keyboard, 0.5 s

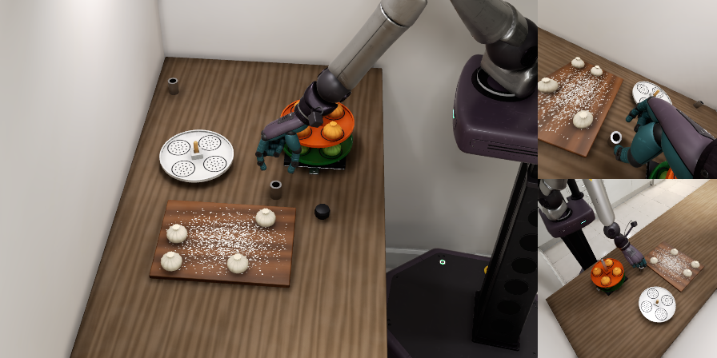R 16 1219 1266, -4 97 -25, -99 0 15, 30, tips 16 15 124, 15 78 125, 7 43 74, -10 40 66, -21 39 60. Base. Camera 1309, 0 71 71, 100 0 0

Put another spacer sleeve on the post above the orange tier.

> a1 f21 s3 k5 q1 j1
